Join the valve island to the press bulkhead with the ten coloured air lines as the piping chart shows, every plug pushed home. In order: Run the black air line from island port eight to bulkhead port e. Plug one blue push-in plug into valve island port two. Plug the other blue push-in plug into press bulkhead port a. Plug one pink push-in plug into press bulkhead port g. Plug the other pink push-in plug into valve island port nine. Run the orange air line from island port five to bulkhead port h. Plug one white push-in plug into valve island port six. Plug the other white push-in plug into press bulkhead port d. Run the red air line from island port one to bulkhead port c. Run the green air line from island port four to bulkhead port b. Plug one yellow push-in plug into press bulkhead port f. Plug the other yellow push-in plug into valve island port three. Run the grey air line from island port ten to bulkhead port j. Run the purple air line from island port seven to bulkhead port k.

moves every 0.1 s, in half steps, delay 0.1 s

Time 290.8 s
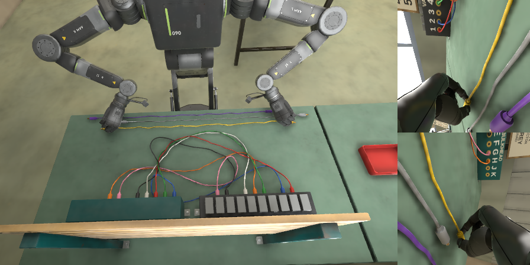C560 R387700372428570495505499400000t513536624i516558626m506544567r491540559l479540554e355626416 L596700378572569499499502600000t513463623i521442625m506457569r490460561l479460555e616619434

R507464458500486500500t503510497i501488496m500500497l500500498 L493462458500514500500t506492498i497510496m500500497l500500498
R508460438500480500500t504510497m500500497l500501498 L494460440500520500500i501509497m500500497r500499497l500500498
R511460420500472500500t503511497m500501498r499501499e494470500 L493460422500528500500m500500497l500499498
R511460410500468500500t502513496i502487495e496470498 L491462412500532500500t502488496i502510497
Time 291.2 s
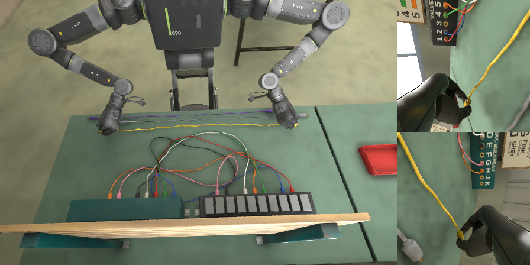C560 R389691359430569485520499402002t515535624i516559626m506544563r490541556l478542551e353620417 L595691365571569489514502599001t516465624i516442625m507457565r490459558l479459552e617615435

R513460404500466500500t502516495i503485495r499502500e496474498 L491460404500536500500t501485495i502513496m500499498r500499499l500499499
R515464408500464498500t502518493i503483493r500502500e498478498 L489464408500536500500t501483494i502515494
R519470415500464498500t502520492i503481492e500480494 L485470413500536502500t502481493i503518493m500499499r499499499
R523478423498462498500t503522491i504478490e504486490 L479478421500536502500t502480492i504520491r499499499
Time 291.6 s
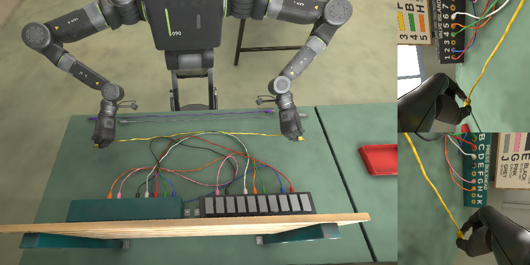C560 R393684340436570468544499410001t515535624i516558625m506545563r490543556l478542551e353615415 L592685345566570472539501592001t516464624i516442625m507456563r490458557l478458551e616612432

R528486429498462498500t503524490i505476489 L474484429498538500500t502477491i504522491
R534492437500462500500r500500499 L470492437498538500500i503522490r500499499e489490470
R538494441500462500500 L466494441500538500500e489490470
R538498443500462498500 L466496443500538502500t504478491e487492468
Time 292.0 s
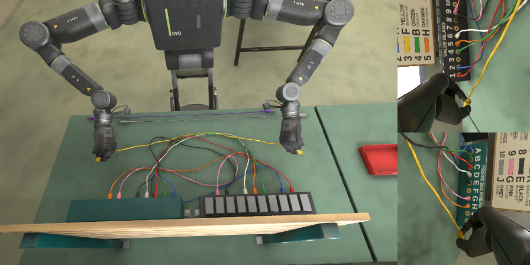C560 R400682325446570452566499425001t515536624i516558625m506545563r490543556l478542551e355613411 L586682330556569455562501579000t515464624i516442625m507455563r490457556l478458551e614610426

R536500443498462498500 L464498443500538502500
R536498445498464500500 L466496443498536500500
R536498447500464500500 L466498447500536500500
R538498451500462498500 L466498451500536502500
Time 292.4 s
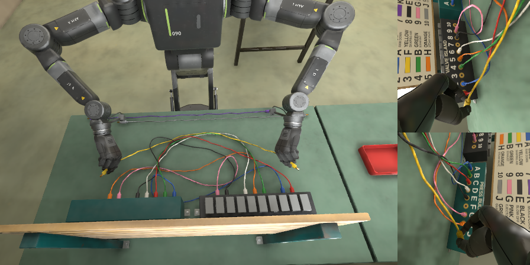C560 R408682314459569441582499442001t515536624i516558625m506545563r490543556l478542551e358613407 L579682319544569443578501562000t515464624i516442625m507455563r490457556l478458551e612609420

R537498457500462498500 L465498455500538502500t503480492i504519492
R537500467500464500500 L465500465500538500500t502482493i503517493
R537498475500464500500 L465498473500538500500t502489496i501511496l500500499
R535500481500464498500t502517494i503483494 L465498479498536500500t502491497i499510496
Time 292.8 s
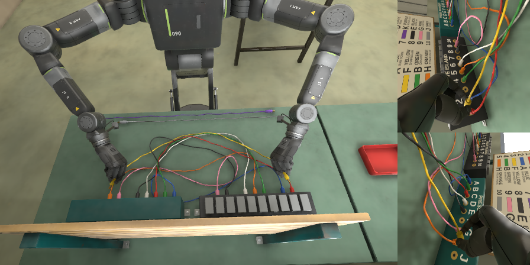C560 R416683305476570432594499466001t515536624i516558625m506545563r490543556l478542551e363609399 L571683309527570434592501539000t515464624i517441625m507455563r490457556l478458551e606606411

R535500481500464498500t501511497i502489497 L467500481498536500500
R533504483500466500500i502489496 L469504483500534500500
R529506483500468500500i502488496 L473508481502532500500
R521512485500474500500 L479514483500526500500
